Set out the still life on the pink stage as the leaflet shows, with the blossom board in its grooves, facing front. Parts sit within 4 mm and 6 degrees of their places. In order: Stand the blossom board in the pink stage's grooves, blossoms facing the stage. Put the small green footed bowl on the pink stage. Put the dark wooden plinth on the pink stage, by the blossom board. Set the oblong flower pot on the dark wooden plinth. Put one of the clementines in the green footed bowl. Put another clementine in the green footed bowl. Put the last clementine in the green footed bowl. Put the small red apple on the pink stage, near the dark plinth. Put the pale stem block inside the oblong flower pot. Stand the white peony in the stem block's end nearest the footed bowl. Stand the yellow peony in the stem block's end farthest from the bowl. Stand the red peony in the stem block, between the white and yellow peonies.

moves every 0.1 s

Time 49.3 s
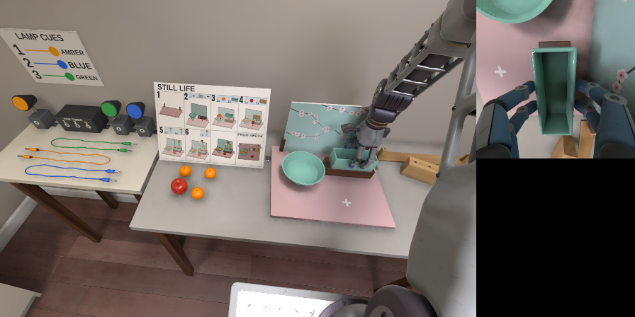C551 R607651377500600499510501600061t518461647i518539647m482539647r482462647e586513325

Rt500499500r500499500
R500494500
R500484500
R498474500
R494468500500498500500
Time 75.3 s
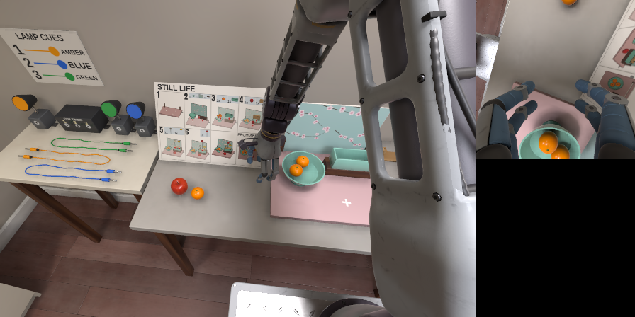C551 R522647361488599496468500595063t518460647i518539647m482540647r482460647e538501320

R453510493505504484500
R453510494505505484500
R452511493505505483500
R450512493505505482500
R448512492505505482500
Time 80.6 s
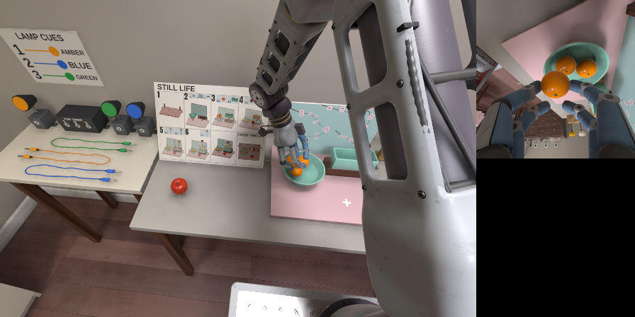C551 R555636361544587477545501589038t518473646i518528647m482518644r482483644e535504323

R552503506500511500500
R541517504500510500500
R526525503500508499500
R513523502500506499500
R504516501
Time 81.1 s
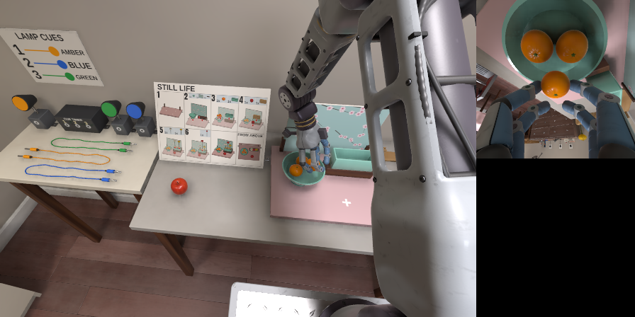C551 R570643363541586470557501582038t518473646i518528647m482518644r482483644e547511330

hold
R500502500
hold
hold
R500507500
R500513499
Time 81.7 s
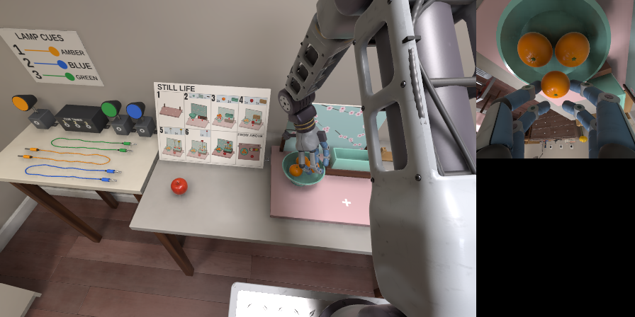C551 R570646363541586470558501582038t518473646i518528647m482518644r482483644e547513331

R500517499
R500514499
R500511500
R500507500
R500504500
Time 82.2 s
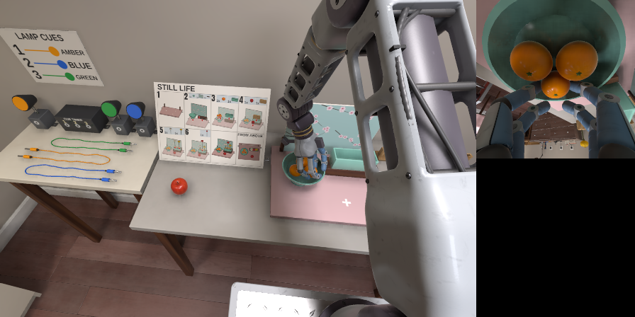C551 R570653363541586470558501581038t518473646i518528647m482518644r482483644e547517334

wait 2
Rt500503499i500494499
Rt501500500i500500501
Rt500499500i500501500m500501500r500499500
hold
Rt500499500i500501499m500502500r500498500
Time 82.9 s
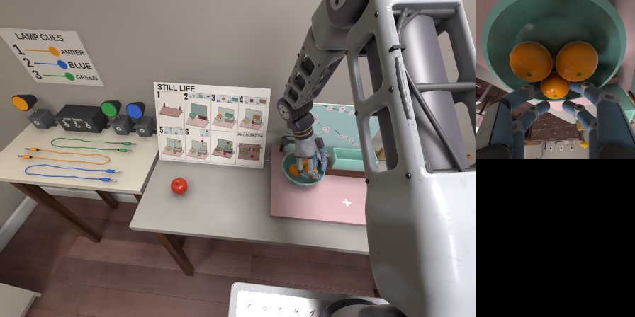C551 R570653363541586470558501582042t519471647i518529647m482518644r482483644e547517334

Rt500499500i500501500m500502500r500498500
R500500500500501500500t500495500i500505500m500506501r500494501
Rt500492500i500509500m500513502r500486502
Rt500490500i500511500m500517502r500482502
Ri500508500m500515501r500484501
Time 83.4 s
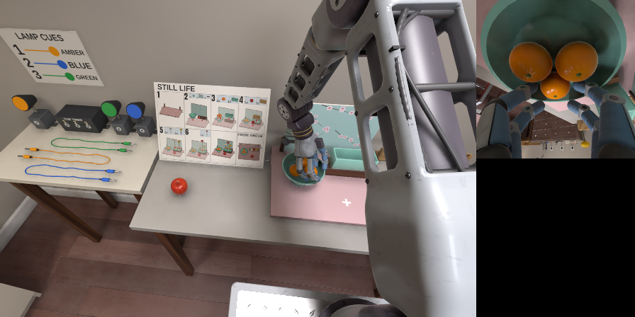C551 R570653363540586470559501581058t518464647i518537647m482530646r482470646e547517334

Ri500503500
Rt500499500m500505500r500495500
R500495500
R500485500
R499474500500499500500
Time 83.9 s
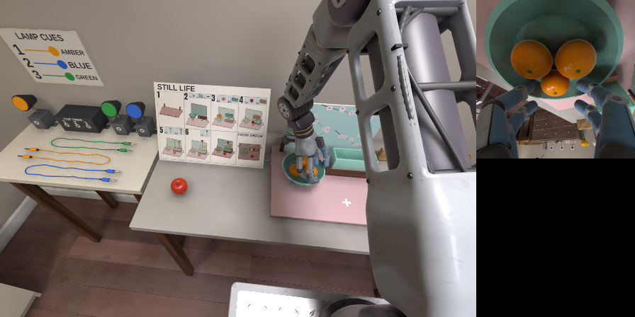C551 R570651362540586470559501581064t518460647i518541647m482539646r482461646e547516333

R497466500500499501500
R486470499501497502500
R467480499503493504500
R451493497503490505500
R444501497503489506500
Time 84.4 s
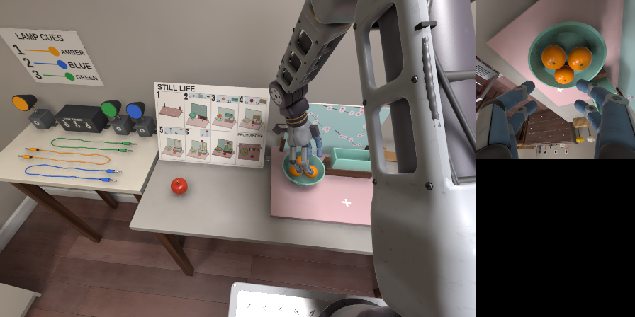C551 R558639362539589476551500586064t519460647i518541647m482540646r482461646e541505325

R444507497503490506500
R443508497503490507500
R444509497503490507500
R444509497503489507500
R444509497503489507500
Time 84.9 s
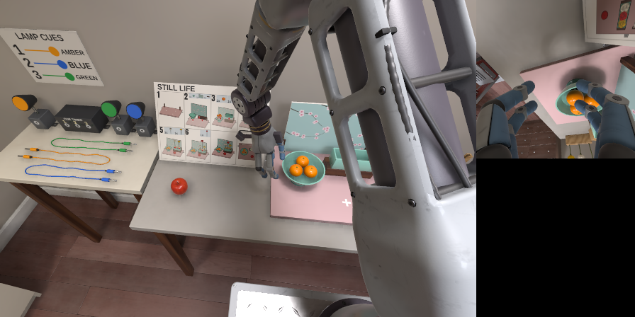C551 R533643361533593487536500593064t519460647i518541647m482540646r482461646e526505321

R444509497502489508500
R444509498502489508500
R444509498502490508500
R444509497502490507500
R444509497501489507500
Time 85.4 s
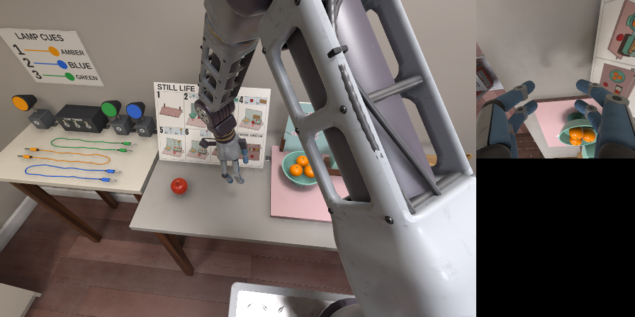C551 R501648360522597496517500599064t518460647i518541647m482540646r482461646e512508317

R444509498501489508500
R444509498500489508500
R444509498500489508500
R444509497500489508500
R446509498500490508500
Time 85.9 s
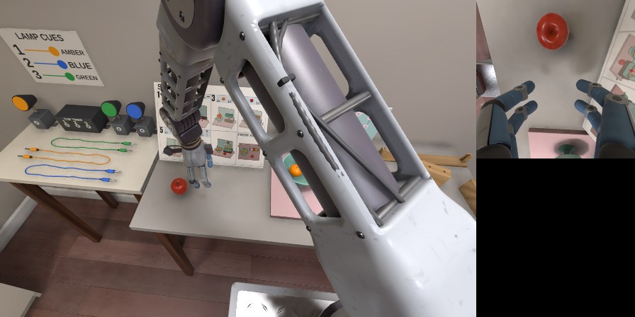C551 R473652359510600500497500600064t518460647i518541647m482540646r482461646e499514314

R448509498500490507500
R455508498500492506500
R466505498499493505500
R480503499
R492501500500498502500
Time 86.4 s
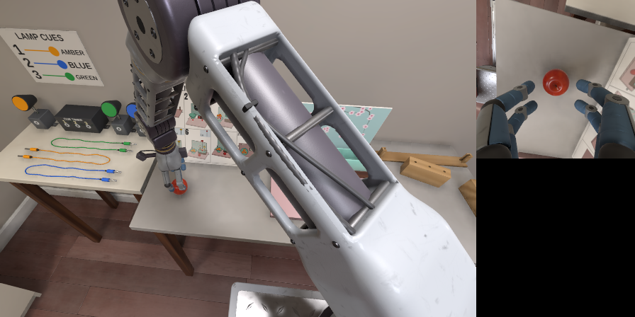C551 R453656358501600500484500599064t519460647i518541647m482540646r482461646e491520313

hold
hold
R500500500
R500502500
R500510500
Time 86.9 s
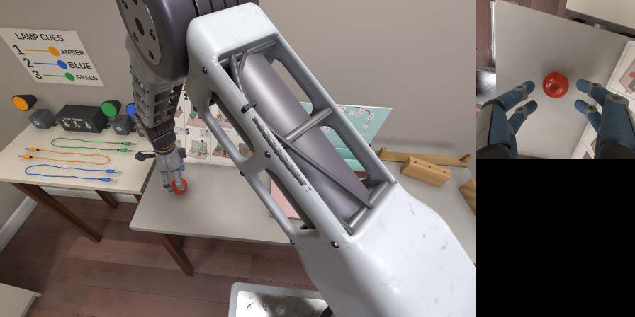C551 R452656358500600500484500599064t518460647i518541647m482540646r482461646e491521313

R500520500
R500526501
R500527501
R501522500
R500516500
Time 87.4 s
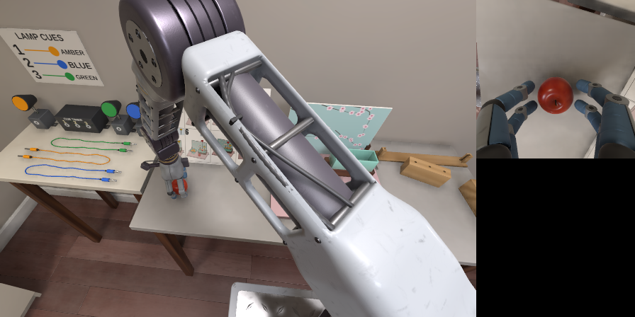C551 R452668359500600500484500599064t519460647i518541647m482540646r482461646e489529316

R500508500
hold
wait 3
Rt500504500i500497500m500497500r500503500
Rt500505500i500495500m500495500r500505500
Rt500505500i500495500
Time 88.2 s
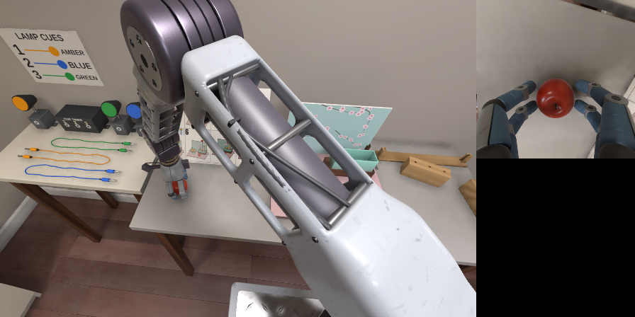C551 R452669359500600500484500599059t518463647i518538647m482538646r482463646e488530317

Rt500505500i500495500m500495500r500505500
Rt500505500i500495500m500495500r500505500
Rt500505500i500495500m500495500r500505500
Rt500505500i500495500m500495500r500505500
Rt500505500i500495500m500495500r500505500
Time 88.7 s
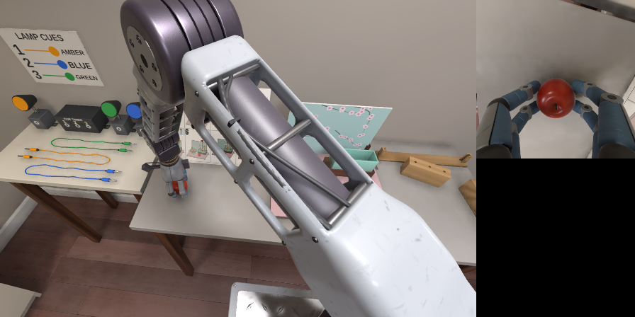C551 R452669359500600500484500599046t519470647i518532647m482531646r482469646e488530317

Rt500499500i500499500m500495500r500505500
Rt500499500m500501500r500505500
Rt500501500i500499500m500499500r500501500
Rt500507499i500493499m500494499r500505499
Rt500510498i500488497m500488497r500510497
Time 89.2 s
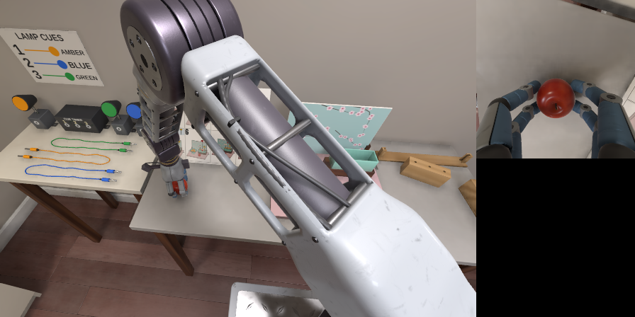C551 R452669359500600500484500599045t519470647i518531647m482530647r482473647e488530317

Ri500488497
R501495500r500510497
R504485499500499500500m500490498
R515478496500496500500
R531478492500493500500
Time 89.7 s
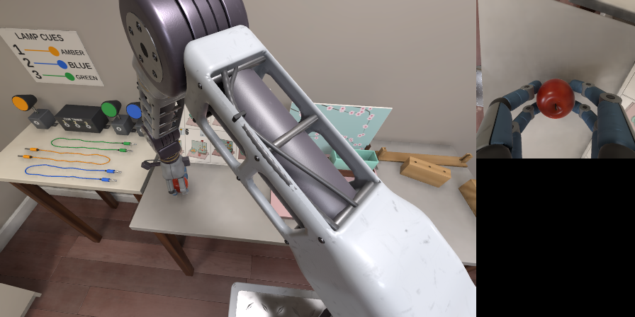C551 R455664358500600500481500598042t519471647i518530646m482528646r482474646e490525315

R545481488500491500500
R552485486500490500500
R554488485500489500500
R555491485499489499500
R555491485499490499500
